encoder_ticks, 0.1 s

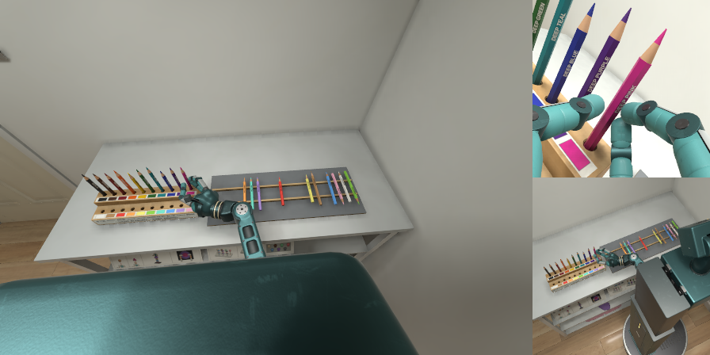R joints -103 18 73 88 -62 3, -201 544 120, -57 82 -2, 82 57 0, 12, tips 0 -26 152, 8 4 153, -8 5 153. Torso joints 569. Base. Head 85 52. Camera 36 76 717, 5 61 -79, 100 -9 0
876,2258,2882,3051,1346,2081,12,0,-26,152,8,4,153,-8,5,153,569,0,0,2048,3015,2639

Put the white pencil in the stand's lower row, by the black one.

911,2219,2966,3014,1307,2163,12,0,-25,152,6,4,152,-7,4,153,569,0,0,2048,3014,2639
